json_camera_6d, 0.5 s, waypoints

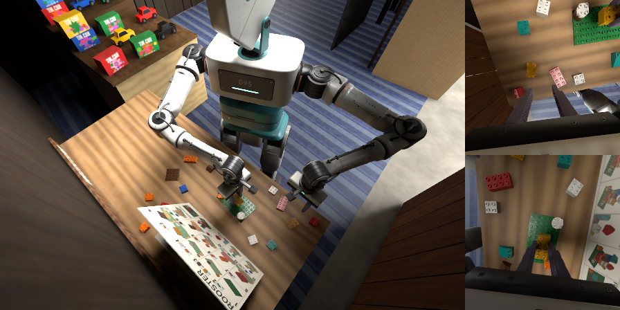R 13 180 928, 5 54 84, -72 60 -35, 30. L 262 194 879, 5 54 84, -68 -60 42, 52. Base. Camera 938, -4 -54 -84
{"right": {"position": [0.013, 0.180, 0.928], "rotation": [0.690, 0.590, -0.419, -0.723, 0.598, -0.346], "gripper": 0.030}, "left": {"position": [0.262, 0.194, 0.879], "rotation": [-0.736, 0.587, -0.338, -0.676, -0.603, 0.424], "gripper": 0.052}, "base": [0.000, 0.000, 0.000]}

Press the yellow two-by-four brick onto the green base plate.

{"right": {"position": [0.015, 0.195, 0.952], "rotation": [0.677, 0.601, -0.425, -0.735, 0.588, -0.339], "gripper": 0.021}, "left": {"position": [0.262, 0.194, 0.879], "rotation": [-0.736, 0.587, -0.338, -0.676, -0.603, 0.424], "gripper": 0.052}, "base": [0.000, 0.000, 0.000]}
